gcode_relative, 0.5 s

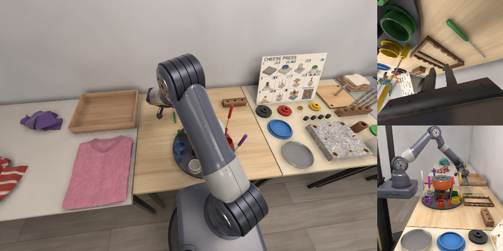R 608 117 121, 38 -52 -76, 54 79 -27, 24. Base. Head -7 54. Camera 14 146 764, 58 -7 -81, -12 -99 0

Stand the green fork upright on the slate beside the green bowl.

G91 G1 X25.5 Y28.9 Z-51.8 A17.0 B11.3 C23.1 S23.7
